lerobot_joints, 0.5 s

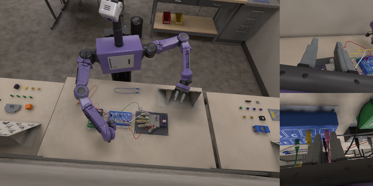R joints 84 17 71 49 71 131 -18, 511 -161 875, -62 0 -79, 1 -100 -1, 19. L joints 68 107 106 123 -16 -20 116, 514 351 1118, 81 -54 -24, -55 -83 0, 36. Torso joints 766. Base. Camera 837 -43 1960, -45 14 -88, 20 98 6
{"right_j1.pos": 84.1, "right_j2.pos": 16.7, "right_j3.pos": 71.5, "right_j4.pos": 48.8, "right_j5.pos": 71.1, "right_j6.pos": 131.1, "right_j7.pos": -17.6, "right_grip.pos": 20, "left_j1.pos": 68.4, "left_j2.pos": 107.0, "left_j3.pos": 106.0, "left_j4.pos": 123.3, "left_j5.pos": -16.0, "left_j6.pos": -20.3, "left_j7.pos": 115.6, "left_grip.pos": 38, "t1.pos": 766.4, "forward.pos": 0.0, "left.pos": 0.0, "turn_left.pos": 0.0}

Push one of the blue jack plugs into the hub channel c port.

{"right_j1.pos": 94.5, "right_j2.pos": 15.9, "right_j3.pos": 69.9, "right_j4.pos": 45.8, "right_j5.pos": 73.2, "right_j6.pos": 140.0, "right_j7.pos": -31.5, "right_grip.pos": 32, "left_j1.pos": 68.3, "left_j2.pos": 107.1, "left_j3.pos": 106.1, "left_j4.pos": 123.4, "left_j5.pos": -16.1, "left_j6.pos": -20.2, "left_j7.pos": 115.6, "left_grip.pos": 38, "t1.pos": 766.4, "forward.pos": 0.0, "left.pos": 0.0, "turn_left.pos": 0.0}
